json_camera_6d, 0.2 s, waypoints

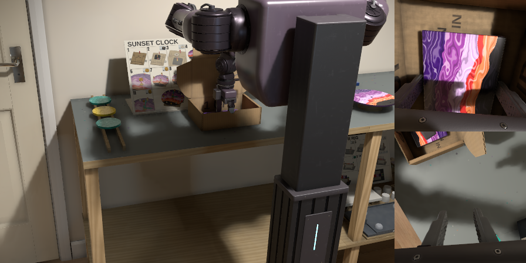R 328 -304 1782, -4 87 50, -4 -50 87, 39. L 106 -59 1802, -2 91 41, 32 39 -86, 108. Base. Camera 695, 2 -91 -41
{"right": {"position": [0.328, -0.304, 1.782], "rotation": [-0.998, -0.015, -0.060, -0.044, -0.499, 0.866], "gripper": 0.039}, "left": {"position": [0.106, -0.059, 1.802], "rotation": [0.948, -0.113, 0.297, 0.317, 0.390, -0.864], "gripper": 0.108}, "base": [0.000, 0.000, 0.000]}

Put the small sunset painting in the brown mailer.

{"right": {"position": [0.328, -0.304, 1.782], "rotation": [-0.998, -0.016, -0.060, -0.044, -0.498, 0.866], "gripper": 0.039}, "left": {"position": [0.105, -0.069, 1.797], "rotation": [0.949, -0.113, 0.296, 0.316, 0.391, -0.864], "gripper": 0.110}, "base": [0.000, 0.000, 0.000]}
